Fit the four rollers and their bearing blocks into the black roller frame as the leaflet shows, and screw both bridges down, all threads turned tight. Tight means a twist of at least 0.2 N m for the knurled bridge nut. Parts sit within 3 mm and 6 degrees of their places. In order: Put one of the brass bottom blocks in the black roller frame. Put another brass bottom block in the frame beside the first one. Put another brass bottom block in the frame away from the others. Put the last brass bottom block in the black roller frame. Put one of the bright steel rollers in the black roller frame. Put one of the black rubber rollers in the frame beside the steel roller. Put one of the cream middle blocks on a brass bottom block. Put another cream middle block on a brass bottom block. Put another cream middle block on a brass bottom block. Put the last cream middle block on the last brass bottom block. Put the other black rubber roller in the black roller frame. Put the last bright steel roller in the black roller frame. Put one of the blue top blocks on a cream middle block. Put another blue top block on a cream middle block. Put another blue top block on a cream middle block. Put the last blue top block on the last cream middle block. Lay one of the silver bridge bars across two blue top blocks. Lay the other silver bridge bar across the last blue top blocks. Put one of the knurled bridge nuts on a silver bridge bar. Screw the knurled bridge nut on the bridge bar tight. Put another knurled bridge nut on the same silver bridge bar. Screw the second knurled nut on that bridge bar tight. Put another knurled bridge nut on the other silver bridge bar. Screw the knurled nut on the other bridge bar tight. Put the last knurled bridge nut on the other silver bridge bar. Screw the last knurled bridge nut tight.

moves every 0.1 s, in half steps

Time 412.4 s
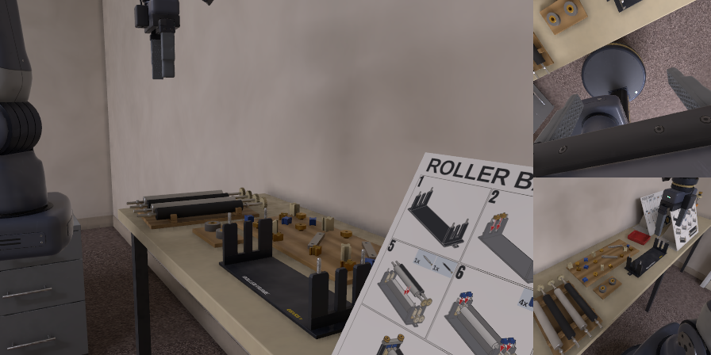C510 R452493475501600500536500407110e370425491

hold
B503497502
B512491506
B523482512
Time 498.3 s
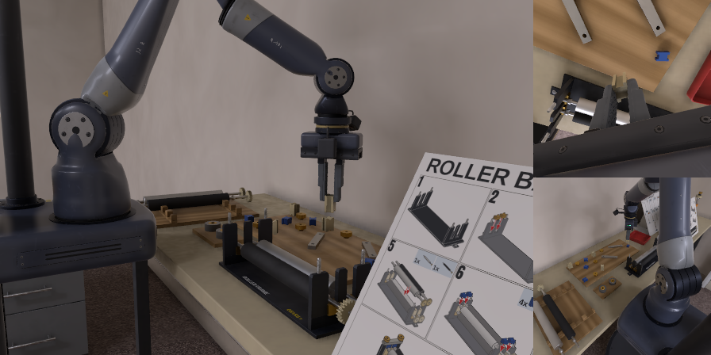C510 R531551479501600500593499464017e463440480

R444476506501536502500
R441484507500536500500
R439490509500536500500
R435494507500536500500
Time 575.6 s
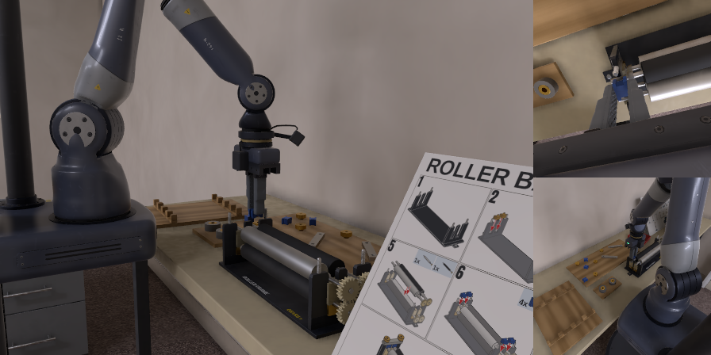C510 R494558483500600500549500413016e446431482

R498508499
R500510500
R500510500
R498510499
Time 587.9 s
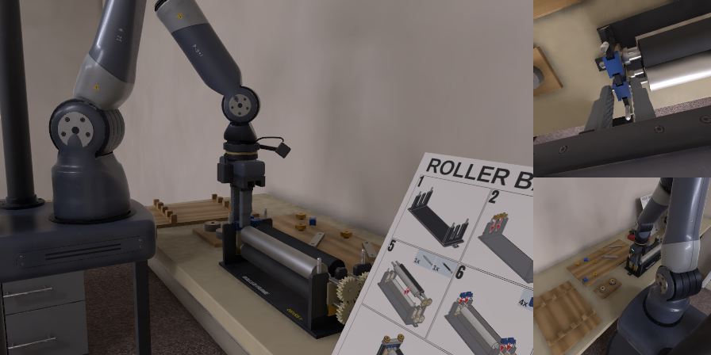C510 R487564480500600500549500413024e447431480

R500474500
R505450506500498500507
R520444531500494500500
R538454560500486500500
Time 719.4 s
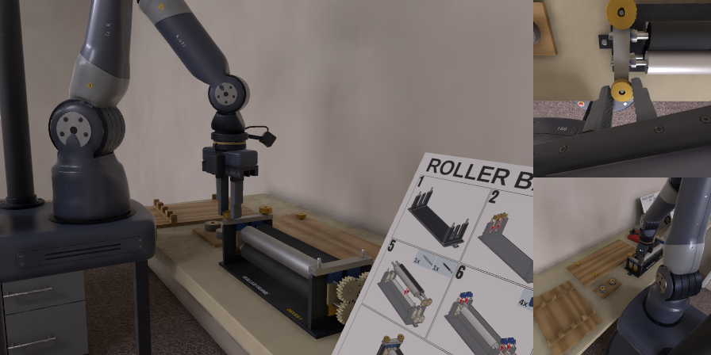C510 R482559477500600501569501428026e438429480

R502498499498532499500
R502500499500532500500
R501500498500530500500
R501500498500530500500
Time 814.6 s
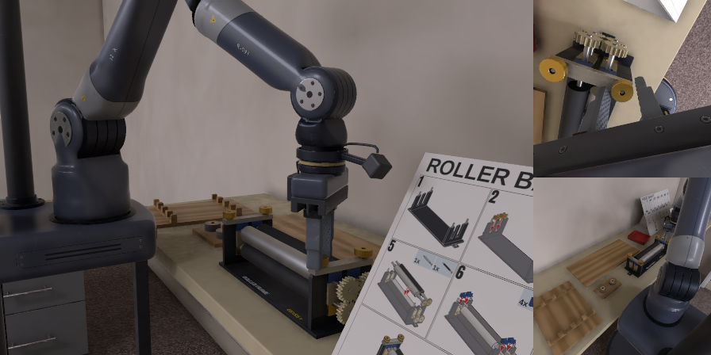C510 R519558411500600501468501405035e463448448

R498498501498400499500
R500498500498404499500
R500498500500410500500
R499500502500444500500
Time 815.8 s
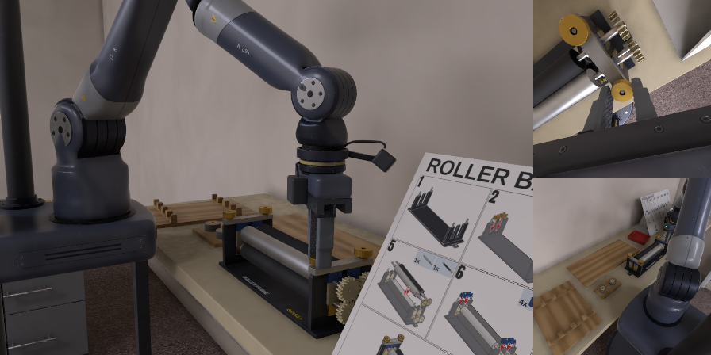C510 R519558411500600500514500401026e463448448

R498500499500562500500
R498500501500546500500
R500500500500498500500
hold
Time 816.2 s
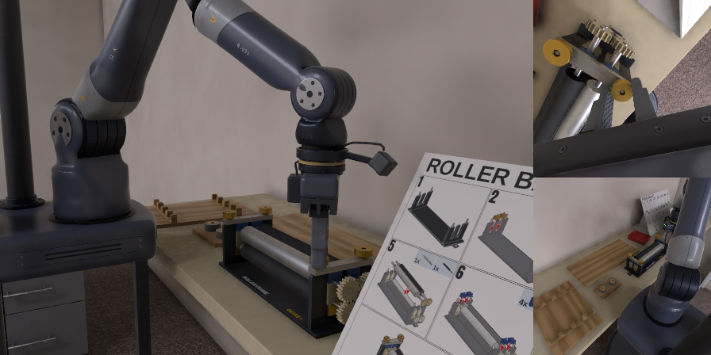C510 R519558411500600500488500401026e463448448

hold
hold
hold
R500498500500516500500
R500498500500536500500
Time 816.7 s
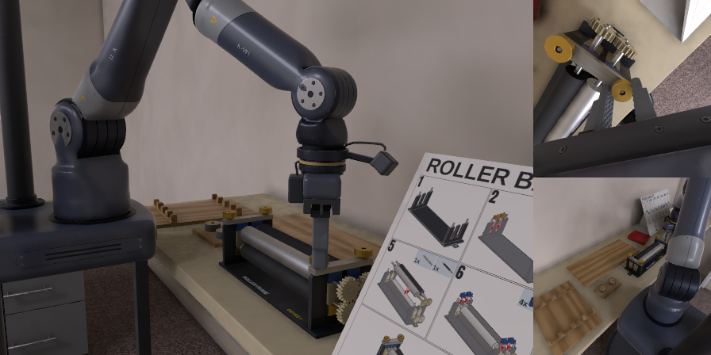C510 R519558411500600500490500401025e464448448

R498498499500544500500
R498498501500542500500
R498498501500528500500
hold
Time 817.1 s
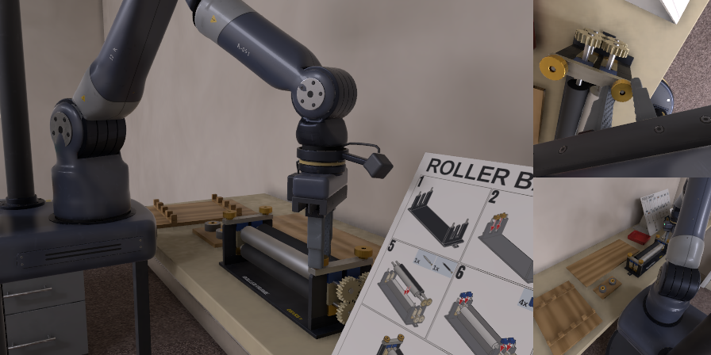C510 R519558411500600500461501408026e463448448

hold
R500498500500502500510
hold
hold
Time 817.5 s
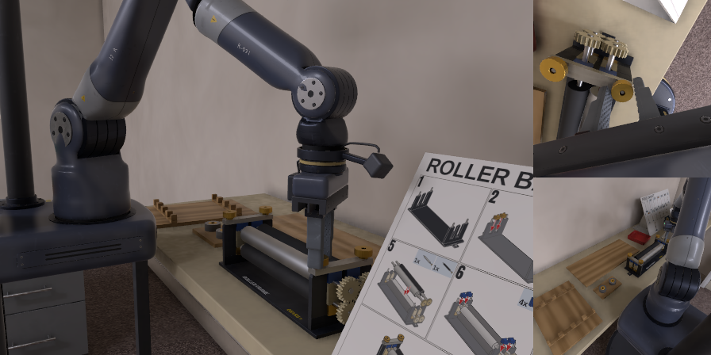C510 R519558411500600500460501408035e464448448

R498500501
hold
hold
R499476502
R499448502500500500525
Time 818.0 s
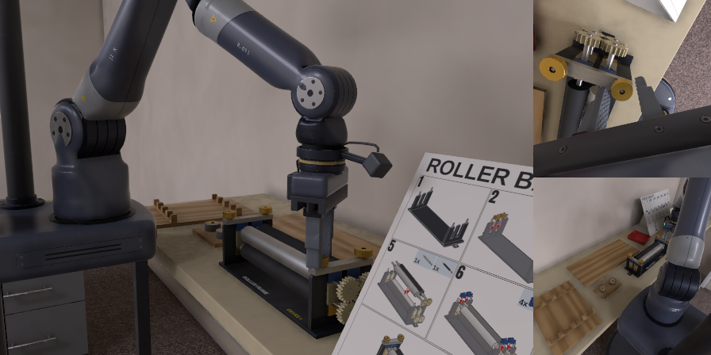C510 R519557411500600501459501409036e463447448

R499422502
R495410503
R482406511
R466410523
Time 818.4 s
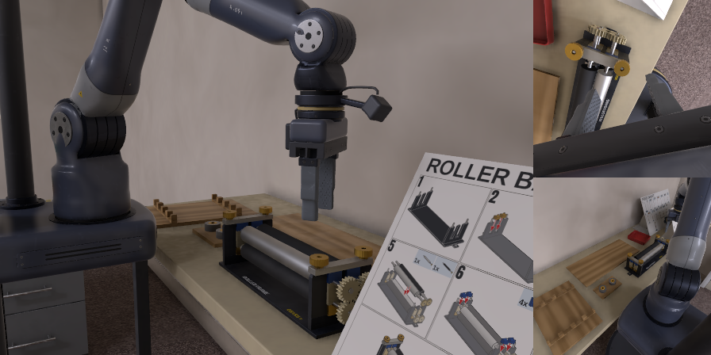C510 R517538412500600500459501409061e455440453

R447428536
R434452545
R434472545
R445486537499500502500
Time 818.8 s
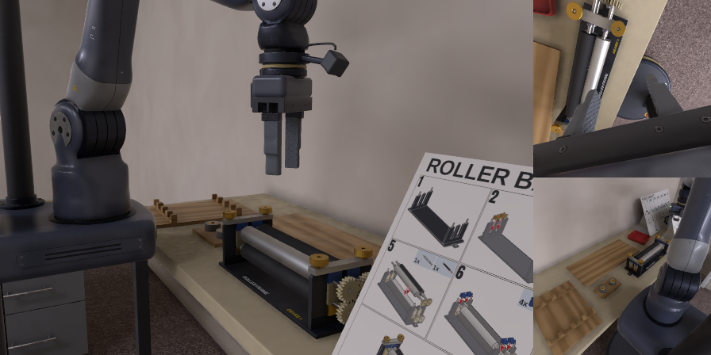C510 R504527421501600500459500409061e441431463

R460494528
R471498518
R484498510500500500500
hold
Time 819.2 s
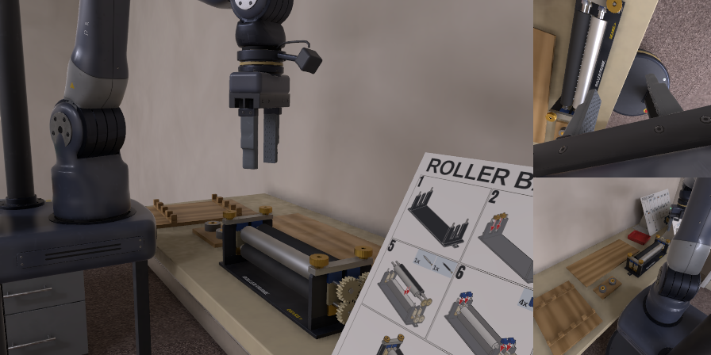C510 R498526425500600500459500409061e435429467

hold
hold
hold
hold
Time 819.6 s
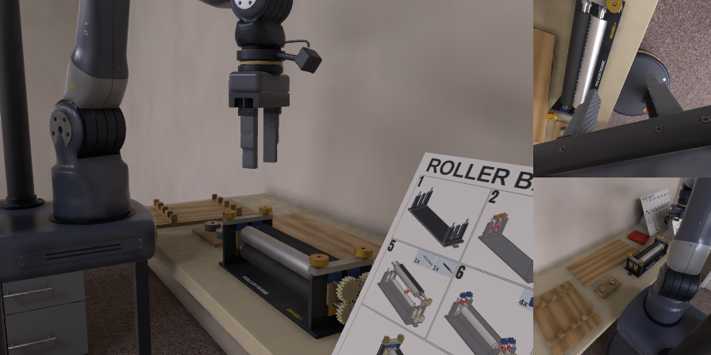C510 R498526425500600500459500409061e435429467

hold
hold
hold
hold
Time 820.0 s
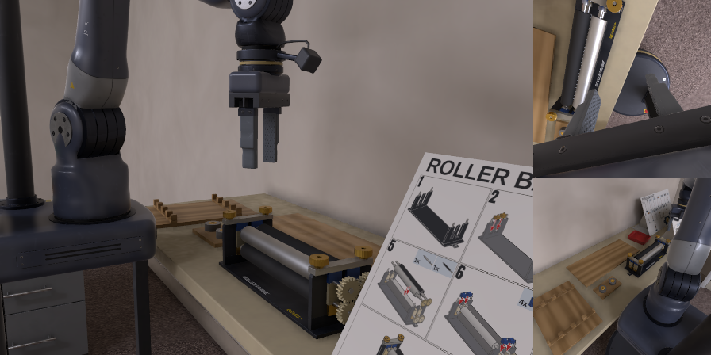C510 R498526425500600500459500409061e435429467

done
